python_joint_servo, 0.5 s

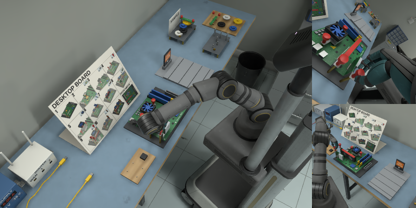R joints -52 40 23 70 -33 105 151, 295 356 124, 0 0 -100, 24 -97 0, 16, tips 12 24 105, 20 53 105, 5 53 105. Torso joints 523. Base. Camera -177 807 1157, 45 -41 -79, -67 -74 0
arm.servo_j([-0.911, 0.703, 0.402, 1.220, -0.581, 1.836, 2.637])
arm.gripper.move(0.016)
arm.move_thumb(0.012, 0.024, 0.105)
arm.move_index(0.020, 0.053, 0.105)
arm.move_middle(0.005, 0.053, 0.105)
torso.move(0.523)
base.move(0.000, 0.000, 0.000)

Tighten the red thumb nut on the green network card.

arm.servo_j([-0.746, 0.263, 0.533, 1.868, -0.881, 1.103, 1.835])
arm.gripper.move(0.025)
arm.move_thumb(0.012, 0.019, 0.104)
arm.move_index(0.020, 0.057, 0.105)
arm.move_middle(0.005, 0.058, 0.105)
